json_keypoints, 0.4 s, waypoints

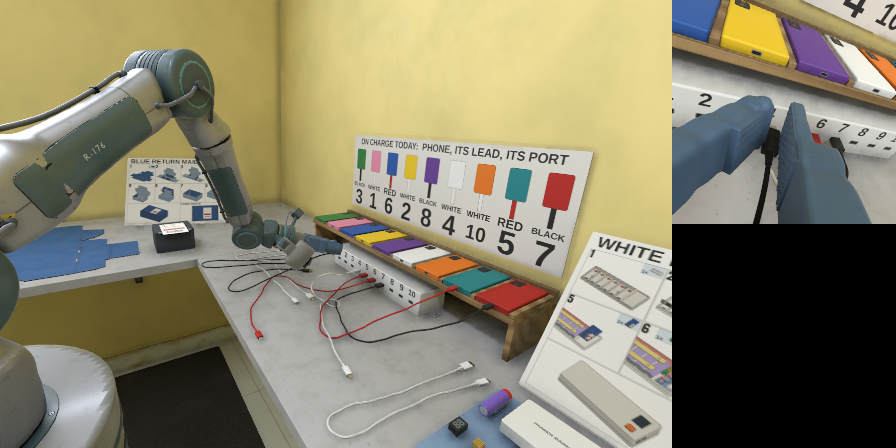R 546 509 102, 96 9 -27, 13 -98 11, 10. Base. Camera 357 -332 426, 20 94 -28, 98 -20 4
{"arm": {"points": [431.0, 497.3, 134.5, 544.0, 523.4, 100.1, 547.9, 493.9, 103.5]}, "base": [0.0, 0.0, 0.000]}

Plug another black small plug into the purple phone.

{"arm": {"points": [507.6, 471.0, 153.4, 614.9, 516.6, 121.9, 623.3, 490.7, 124.8]}}
